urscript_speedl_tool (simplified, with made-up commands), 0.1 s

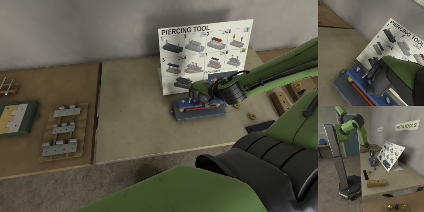R 162 553 363, -4 100 1, -38 -2 92, 22, tips 15 29 124, 24 65 126, 6 65 126, -10 40 66. Base. Camera 654, 0 86 51, 100 0 0

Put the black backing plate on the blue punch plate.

speedl(in_tool([0.005, 0.008, -0.092, 0.00, 0.00, 0.00]), a=5)
rq_move(196)
set_thumb([0.000, 0.000, 0.000])
set_index([0.000, 0.000, 0.000])
set_middle([0.000, 0.000, 0.000])
set_ring([0.000, 0.000, 0.000])
set_base([0.000, 0.000, 0.00])
